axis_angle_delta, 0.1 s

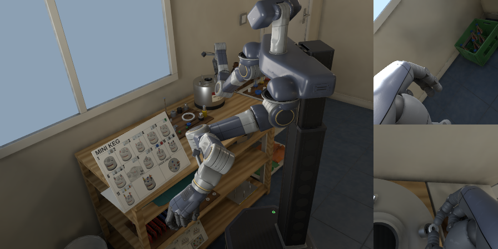R 188 -785 197, 0 0 -100, 2 -100 0, 3, tips 18 33 107, 18 58 109, 6 44 64, -10 42 58, -21 41 52. L 445 501 258, 0 0 -100, -95 -33 0, 45, tips 15 -17 124, 24 -76 126, 7 -77 125, -10 -40 66, -21 -39 60. Base. Camera 406 1125 979, 1 -85 -52, -100 4 -8

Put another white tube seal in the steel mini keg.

right position: 0.0 -0.1 -0.9; rotation: 0.99 -0.06 -0.16 0.1; gripper: 0.0; thumb: -0.1 0.3 -0.2; index: 0.1 -0.6 -0.3; middle: 0.0 0.0 0.0; ring: -0.1 0.1 0.0; little: 0.0 0.0 0.0
left position: 0.0 0.0 0.0; gripper: 4.4; thumb: 0.0 0.0 0.0; index: 0.0 0.0 0.0; ring: 0.0 0.0 -0.1; little: 0.0 0.0 0.0
base: 0.0 0.0 0.0
